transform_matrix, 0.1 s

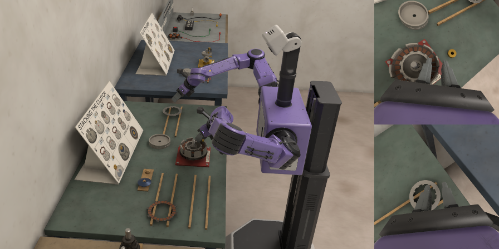R 545 -428 68, 56 -26 -79, -42 -91 0, 28. L 388 -27 82, 41 -46 -79, -70 -71 4, 27. Base. Camera 332 1481 1065, 7 -85 -52, -100 -8 1
right matrix: 0.715 -0.416 0.562 0.545 -0.326 -0.909 -0.259 -0.428 0.619 0.002 -0.786 0.068; gripper: 0.028
left matrix: 0.581 -0.701 0.414 0.388 -0.534 -0.712 -0.456 -0.027 0.614 0.044 -0.788 0.082; gripper: 0.027
base: 0.000 0.000 0.000

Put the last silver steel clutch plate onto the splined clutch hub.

right matrix: 0.715 -0.416 0.562 0.547 -0.326 -0.909 -0.259 -0.427 0.619 0.002 -0.786 0.051
left matrix: 0.592 -0.685 0.424 0.391 -0.521 -0.727 -0.447 -0.021 0.614 0.044 -0.788 0.114
